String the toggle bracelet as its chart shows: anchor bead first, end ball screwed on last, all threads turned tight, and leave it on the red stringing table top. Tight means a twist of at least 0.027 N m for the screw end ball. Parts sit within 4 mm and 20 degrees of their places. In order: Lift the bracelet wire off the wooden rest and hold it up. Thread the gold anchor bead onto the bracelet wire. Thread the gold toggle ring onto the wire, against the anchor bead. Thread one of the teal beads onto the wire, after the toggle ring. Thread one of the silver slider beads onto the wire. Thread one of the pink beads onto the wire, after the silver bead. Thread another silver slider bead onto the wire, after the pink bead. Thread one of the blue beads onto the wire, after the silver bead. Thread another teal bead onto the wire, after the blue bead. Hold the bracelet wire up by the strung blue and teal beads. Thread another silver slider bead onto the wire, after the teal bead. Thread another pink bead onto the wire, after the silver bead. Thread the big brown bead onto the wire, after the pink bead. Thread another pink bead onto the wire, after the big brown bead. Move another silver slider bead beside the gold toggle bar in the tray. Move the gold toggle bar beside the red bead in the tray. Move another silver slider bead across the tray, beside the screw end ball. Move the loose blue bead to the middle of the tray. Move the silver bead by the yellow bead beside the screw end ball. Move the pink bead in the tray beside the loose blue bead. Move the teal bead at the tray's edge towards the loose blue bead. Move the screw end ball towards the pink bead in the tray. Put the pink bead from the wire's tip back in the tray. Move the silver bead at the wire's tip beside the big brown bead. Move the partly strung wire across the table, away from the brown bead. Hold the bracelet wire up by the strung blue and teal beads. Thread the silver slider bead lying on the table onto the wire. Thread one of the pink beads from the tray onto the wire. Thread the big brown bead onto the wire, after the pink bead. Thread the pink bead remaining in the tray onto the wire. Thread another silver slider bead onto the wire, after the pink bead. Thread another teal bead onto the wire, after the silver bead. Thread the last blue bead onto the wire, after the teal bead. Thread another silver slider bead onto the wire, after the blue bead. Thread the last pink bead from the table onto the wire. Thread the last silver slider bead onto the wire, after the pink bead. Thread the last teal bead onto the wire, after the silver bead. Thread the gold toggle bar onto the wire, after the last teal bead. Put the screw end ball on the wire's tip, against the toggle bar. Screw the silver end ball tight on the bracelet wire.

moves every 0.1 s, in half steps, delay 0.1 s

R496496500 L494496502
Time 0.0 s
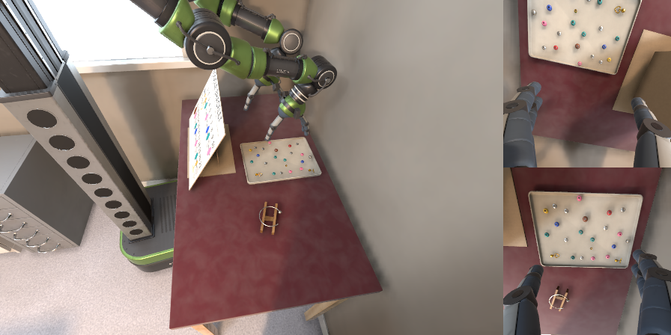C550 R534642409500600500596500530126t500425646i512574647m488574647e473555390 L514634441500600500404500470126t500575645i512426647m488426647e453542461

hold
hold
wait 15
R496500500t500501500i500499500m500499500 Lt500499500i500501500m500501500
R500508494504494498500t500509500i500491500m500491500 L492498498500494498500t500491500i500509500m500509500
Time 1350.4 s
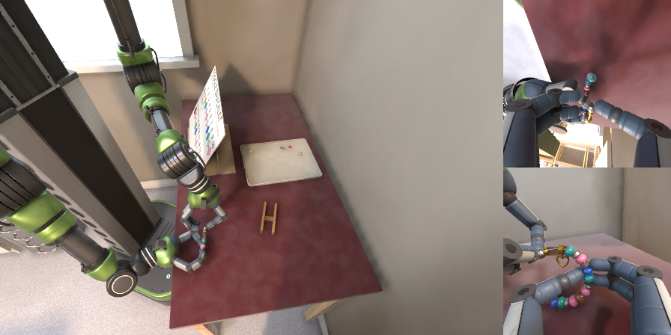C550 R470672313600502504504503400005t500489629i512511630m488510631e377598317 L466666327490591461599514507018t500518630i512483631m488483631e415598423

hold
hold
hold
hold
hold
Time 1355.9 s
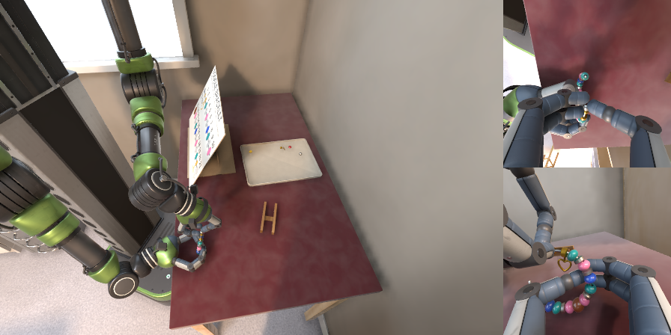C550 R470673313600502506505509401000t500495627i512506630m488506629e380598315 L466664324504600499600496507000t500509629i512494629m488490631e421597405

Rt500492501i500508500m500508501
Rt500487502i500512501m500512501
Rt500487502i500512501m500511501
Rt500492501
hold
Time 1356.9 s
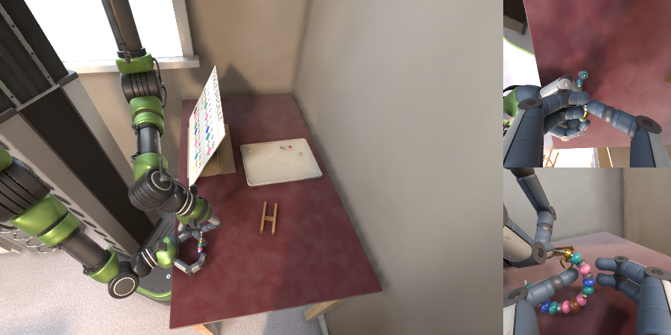C550 R470673313600502506505509401022t500480629i512519631m488519630e380598315 L466664324504600499600496507000t500509629i512494629m488490631e421597405

R478502498
R472502500
R471504503 L497498503499500498500
R477502503499502498500 L495498504496498495500
L494498505495498494500
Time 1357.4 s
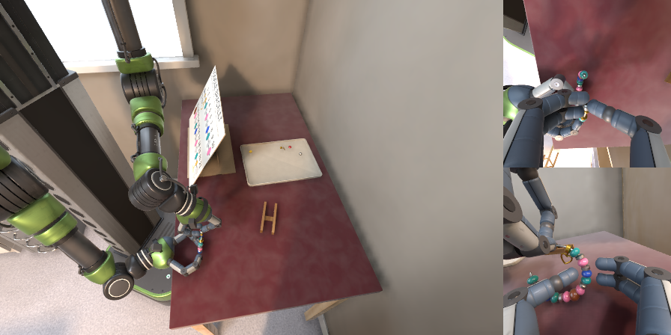C550 R466674313600502506505509401022t500480629i512519631m488519630e379598316 L466664324505600499600495507000t500509629i512494629m488490631e421597405

R491500505497504500500 L492500506492496491500
R497498505497504500500 L491498508492496491500
R497496505497506500500 L491498508491496489500
R497494505497506500500 L490500510490496488500
R497496505497506500500 L490500510490494488500
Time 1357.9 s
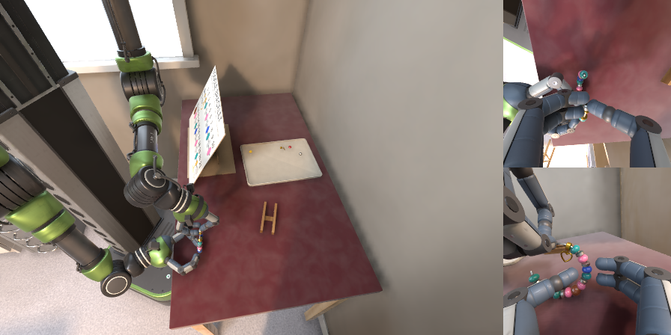C550 R465674313600501503503507400022t500480629i512519631m488519630e377598317 L465664325511599495599490510000t500509629i512494629m488490631e419597408

R497496505497506500500 L489500509490494488500
R497496505 L491500508491496489500
R498496504497504500500 L491500508491496489500
R497496503
R497498503497502500500 L494500505495498494500
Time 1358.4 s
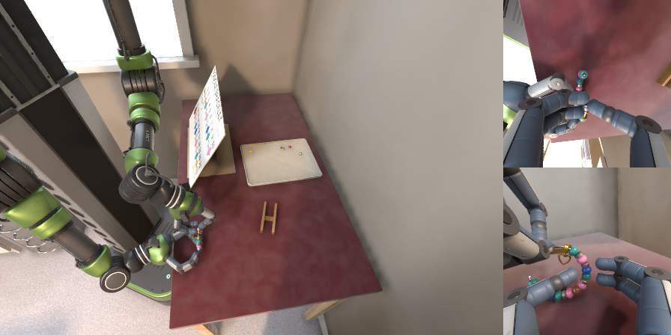C550 R465673314600501500500506400022t500480629i512519631m488519630e374598319 L464664326518598489598483514000t500509629i512494629m488490631e418598413

hold
hold
hold
hold
R500498503 L500500503499500498500
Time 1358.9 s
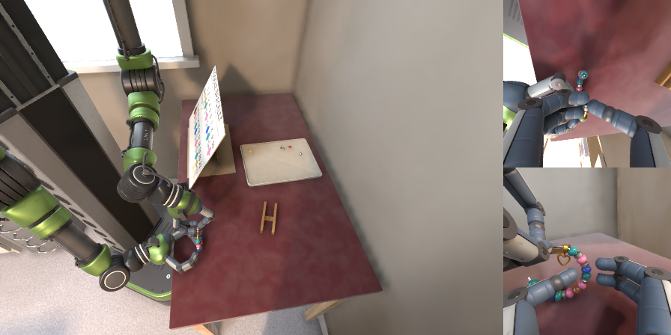C550 R464673314600501499499505400022t500480629i512519631m488519630e373598320 L463664327520597488597482515000t500509629i512494629m488490631e417598414

R500498503500498500500 L498500504497500500500
R501498504500496500500 L498500507494500499500
R499498506500494500500 L496500508492500499500
R501500507498494501500 L498500510489500499500
R501500507500492503500 L498500510486500498500
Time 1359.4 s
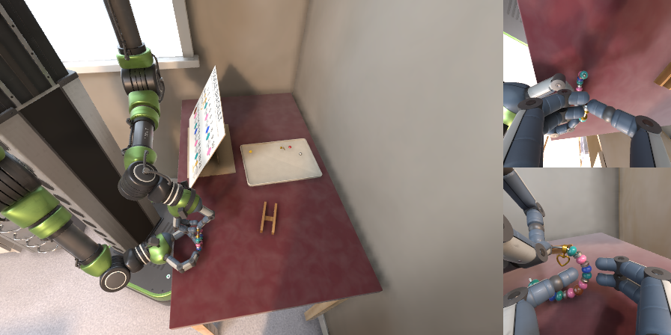C550 R464673314600502501501505400022t500480629i512519631m488519630e374598319 L463664327521597485597482515000t500509629i512494629m488490631e417598416

R502500509500492503500 L499500511486498498500
R501500507500492503500 L498500510489498499500
R501498507 L499500508490500498500
R499498506500496500500 L498500507493500498500
hold
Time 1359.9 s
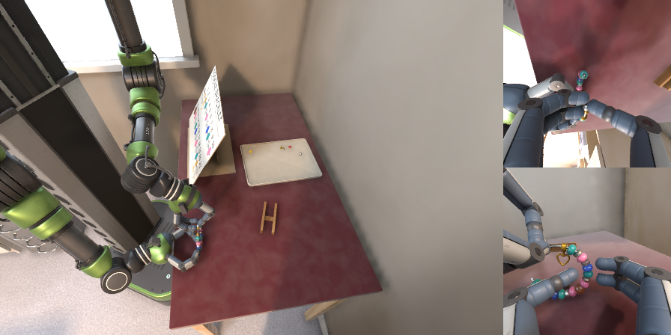C550 R465673316600503505505504400022t500480629i512519631m488519630e374598319 L463665329522595478597482517000t500509629i512494629m488490631e416598420

R500500503500498500500 L498500501497500500500
L498500501
hold
hold
hold
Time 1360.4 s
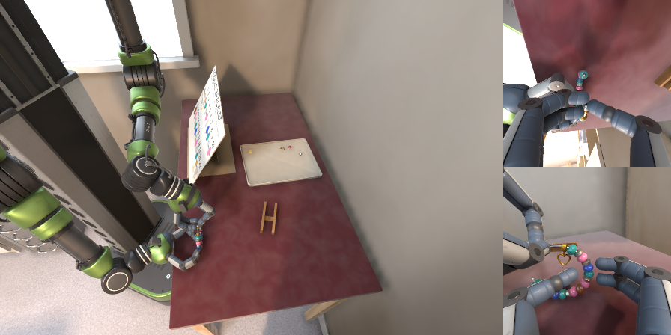C550 R465673316600503506506504400022t500480629i512519631m488519630e374598319 L463665329522595476597482518000t500509629i512494629m488490631e416598422

Rt500504500i500496500m500496500
R498500501t500505500i500495500m500495500
Rt500505500i500495500
Rt500505500i500495500m500495500
Rt500505500i500495500m500495500
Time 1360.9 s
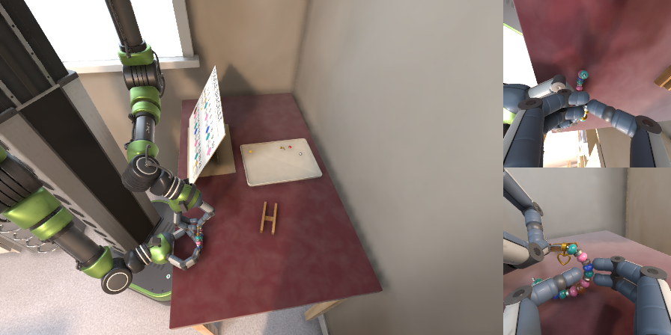C550 R465673316600503507506504400014t500484629i512515631m488515630e374598319 L463665329522595476597482518000t500509629i512494629m488490631e416598422

Rt500505500i500495500m500495500
Rt500505500i500499500m500495500
Rt500501499i500499499m500499499
Ri500498498
hold
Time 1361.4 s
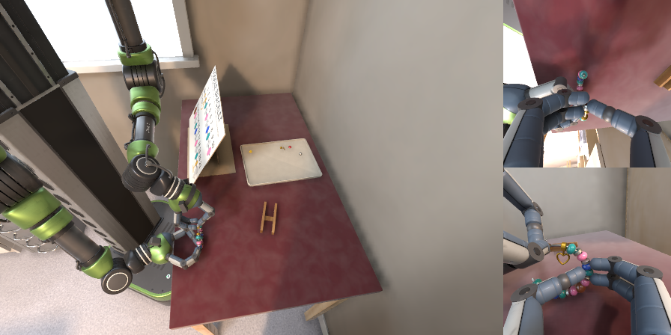C550 R465673316600503507506504400005t500489630i512512631m488511631e375598319 L463665329522595476597482518000t500509629i512494629m488490631e416598422

hold
Ri500498499
hold
hold
L500498500503500500500
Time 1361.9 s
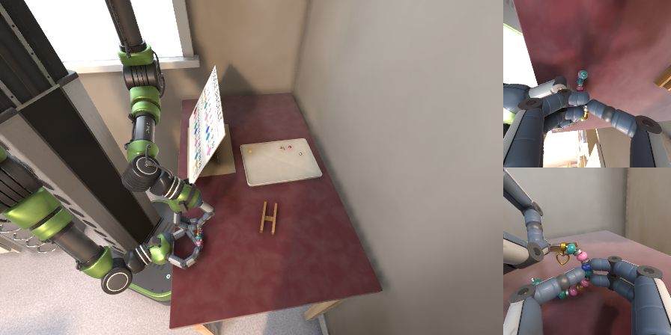C550 R465673316600503507506504400006t500488629i512512631m488511630e375598319 L463665329522595476597482518000t500509629i512494629m488490631e416598422

L499498498506500501500
L500498497511500501500
L499498496515500503500
L499496493520500502500
Rt500501500m500499500 L499496493522500502500
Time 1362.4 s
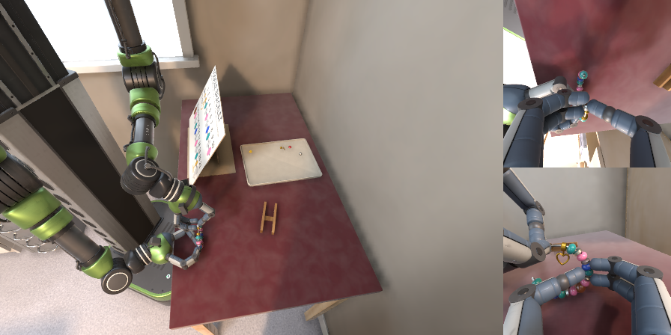C550 R465673316600503507506504400006t500489629i512512631m488511630e375598319 L463665329521596482597482517000t500509629i512494629m488490631e416598419

L501496492522500502500
L499496493521502504500
L499496493518502503500
L500498497514500502500
L499498498508500501500
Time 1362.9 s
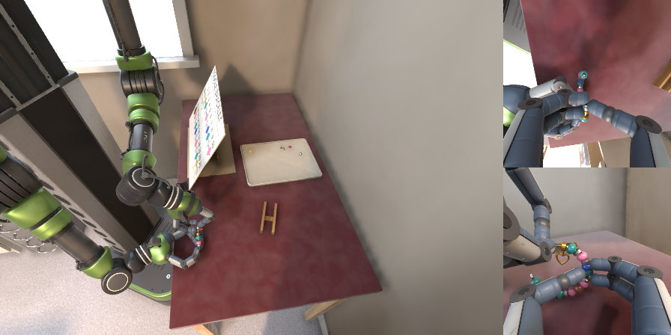C550 R465673316600503507506505400005t500489629i512512631m488511630e375598319 L463664327519598495597482513000t500509629i512494629m488490631e418597412

hold
L498498501
hold
hold
hold
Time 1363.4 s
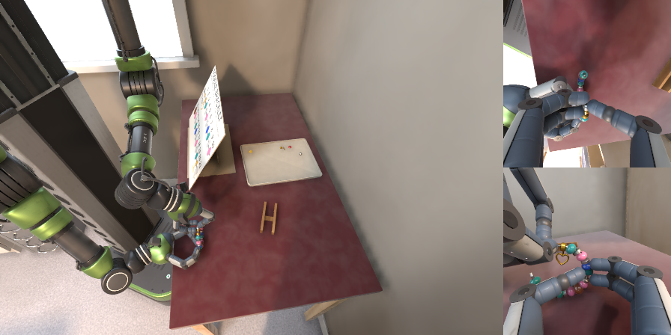C550 R465673316600503507506504400005t500489629i512512631m488510630e375598319 L463664327519598498597482513000t500509629i512494629m488490631e418597409

hold
R498500501i500497499 L498500501503500500500
L499500498506500501500
L499498498508500501500
L499498496511500501500
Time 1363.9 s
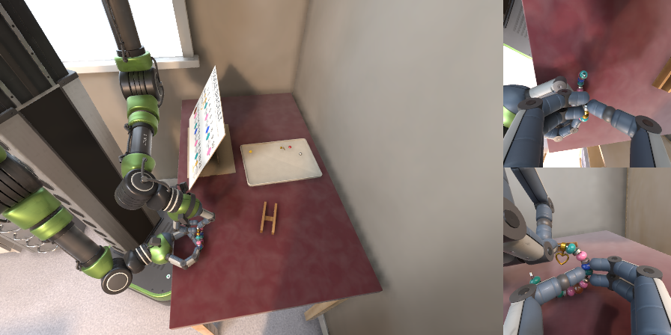C550 R465674316600503506506504400005t500489629i512512631m488510630e375598319 L463664327519598499597482513000t500509629i512494629m488490631e419597409

L499498496514500502500
L499498496514500502500
L499498496512500503500
L499500498510500502500
hold
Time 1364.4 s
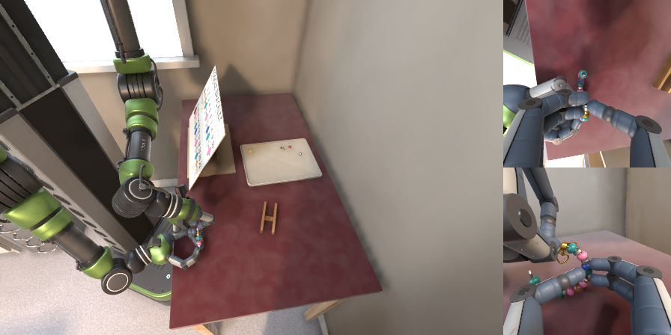C550 R465674316600503507506505400005t500489629i512512631m488510630e375598319 L463664326518598507598482511000t500509629i512494629m488490631e419596404

hold
hold
hold
hold
R498498504 L498500504
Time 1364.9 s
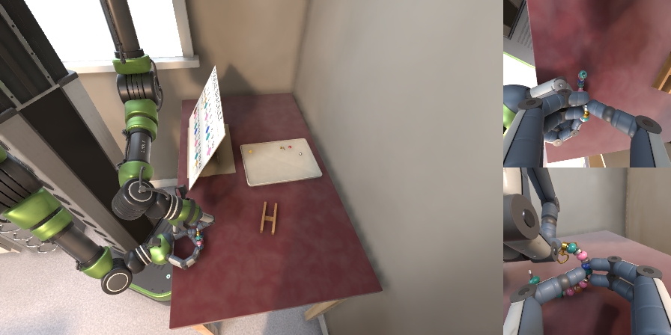C550 R465674316600503507506505400005t500489629i512512631m488510630e375598319 L463664326517598509598482511000t500509629i512494629m488490631e420596402

R498498507t500501500 L499500506
L498500507
R499498508 L499500508
R499500508 L498500507
R498500507 L498500507
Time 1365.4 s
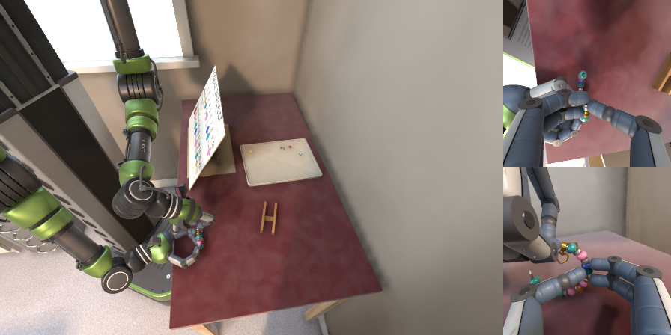C550 R465673317600503506506505400004t500490629i512512631m488510630e374598319 L463664327517598509598482511000t500509629i512494629m488490631e420596403

R498500507m500499500
hold
hold
hold
Ri500498499
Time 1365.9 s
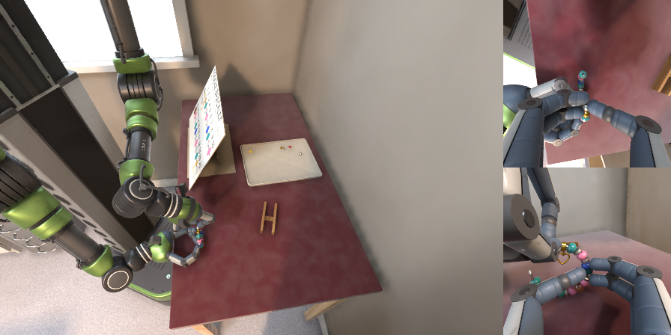C550 R465674317600503506506505400004t500490629i512512631m488509630e374598319 L463664327517598509598482511000t500509629i512494629m488490631e420596404

Ri500499500
Rt500499500i500501500m500501500
Rt500497500i500502500m500503500
Rt500496500i500504500m500504500
R498498501t500495500i500505500m500505500
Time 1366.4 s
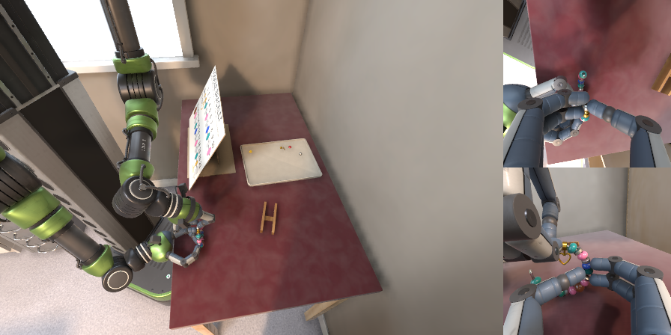C550 R465674317600503507506505400006t500488629i512513631m488510630e374598319 L463664327517598509598482511000t500509629i512494629m488490631e420596403

Rt500495500m500506500
Rt500496500i500502499
hold
hold
hold
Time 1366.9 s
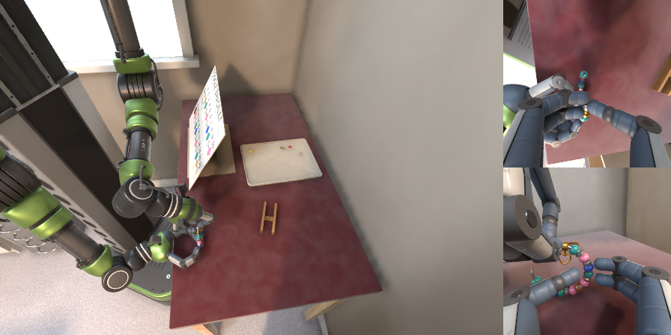C550 R465674317600503507506504400017t500483629i512517631m488517630e374598319 L463664327517598509598482511000t500509629i512494629m488490631e420596403

R501498502
hold
R504498502
R501500502
hold
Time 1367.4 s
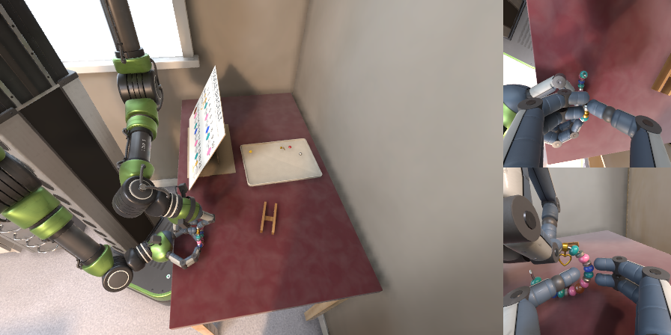C550 R465673317600503507506504400018t500482629i512517630m488517630e374598319 L463664327517598509598482511000t500509629i512494629m488490631e420596403

hold
hold
hold
hold
hold
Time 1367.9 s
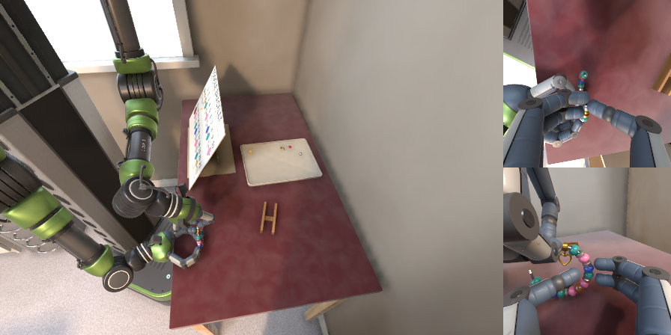C550 R465674317600503507506504400018t500482629i512517630m488517630e374598319 L463664327517598509598482511000t500509629i512494629m488490631e420596403

R501500502506500501500
R503500500508500501500
R503500500508500501500
hold
hold
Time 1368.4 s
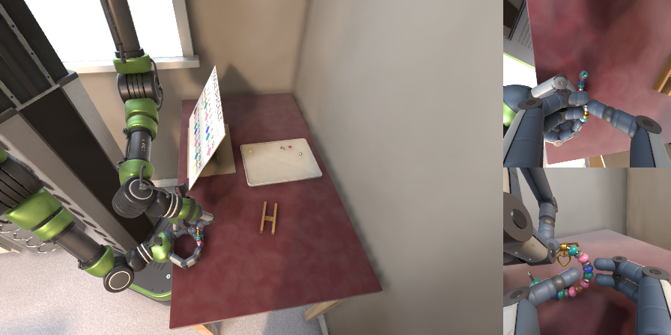C550 R465674317600503507506508401018t500482629i512517630m488517630e375598318 L463664327517598509598482511000t500509629i512494629m488490631e420596403

hold
hold
hold
hold
hold
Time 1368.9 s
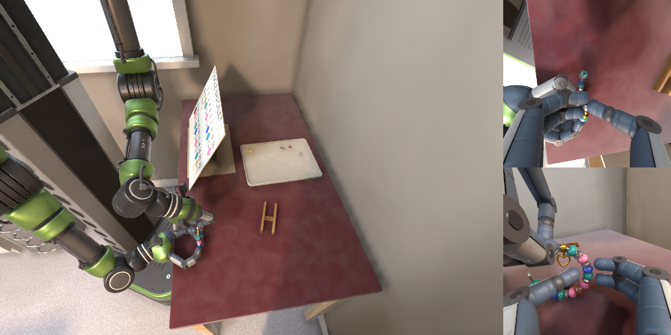C550 R466674317600503507506509401018t500482629i512517630m488517630e376598318 L463664327517598509598482511000t500509629i512494629m488490631e420596403

Rt500505500i500495500m500496500
hold
Ri500495500m500496500
Rt500505500i500495500m500496500
Rt500505500i500495500m500496500
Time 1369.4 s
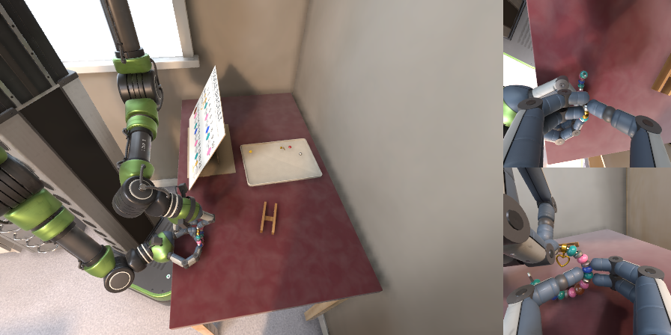C550 R466674317600504507506509401009t500487629i512513631m488513630e376598318 L463664327517598509598482511000t500509629i512494629m488490631e420596403

Rt500501500i500499500m500500501
Rt500501498i500498498m500499499
Rt500503497m500498498
hold
Ri500497499m500497499
